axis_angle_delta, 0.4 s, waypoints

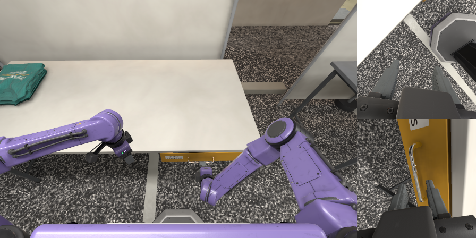R 387 -123 728, 70 1 -71, 71 1 70, 35. L 369 208 945, 0 0 -100, -78 -63 0, 60. Base. Head 0 54. Camera 123 0 1528, 58 0 -81, 0 -100 0

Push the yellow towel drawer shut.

right position: -2.4 -0.3 3.0; rotation: 0.11 0.98 -0.18 5.1; gripper: 4.3
left position: 0.0 0.0 0.0
base: 0.0 0.0 0.0
head: -0.1 0.0
